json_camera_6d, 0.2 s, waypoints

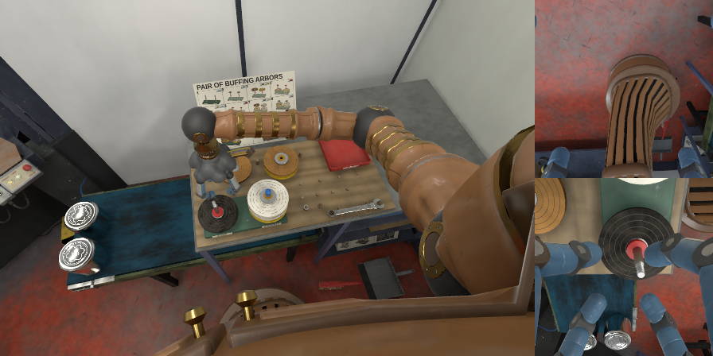R -154 19 844, 0 49 87, -55 73 -41, 61, tips 0 -42 179, 40 0 179, 0 39 179, -40 0 179. L -617 595 383, 0 50 87, -79 -53 30, 195, tips 0 110 179, 110 0 179, 0 -110 179, -110 0 179. Base. Head -17 60. Camera 988, 0 -50 -87
{"right": {"position": [-0.154, 0.019, 0.844], "rotation": [0.836, 0.477, -0.271, -0.549, 0.726, -0.414], "gripper": 0.061, "thumb": [0.000, -0.042, 0.179], "index": [0.040, 0.000, 0.179], "middle": [0.000, 0.039, 0.179], "ring": [-0.040, 0.000, 0.179]}, "left": {"position": [-0.617, 0.595, 0.383], "rotation": [-0.612, 0.686, -0.394, -0.791, -0.531, 0.304], "gripper": 0.195, "thumb": [0.000, 0.110, 0.179], "index": [0.110, 0.000, 0.179], "middle": [0.000, -0.110, 0.179], "ring": [-0.110, 0.000, 0.179]}, "base": [0.000, 0.000, 0.000], "head": [-0.298, 1.050]}

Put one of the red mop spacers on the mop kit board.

{"right": {"position": [-0.177, 0.044, 0.841], "rotation": [0.837, 0.477, -0.269, -0.548, 0.725, -0.418], "gripper": 0.055, "thumb": [0.000, -0.040, 0.179], "index": [0.038, 0.000, 0.179], "middle": [-0.001, 0.038, 0.179], "ring": [-0.038, 0.000, 0.179]}, "left": {"position": [-0.617, 0.595, 0.383], "rotation": [-0.612, 0.686, -0.393, -0.791, -0.531, 0.303], "gripper": 0.195, "thumb": [0.000, 0.110, 0.179], "index": [0.110, 0.000, 0.179], "middle": [0.000, -0.110, 0.179], "ring": [-0.110, 0.000, 0.179]}, "base": [0.000, 0.000, 0.000], "head": [-0.298, 1.050]}
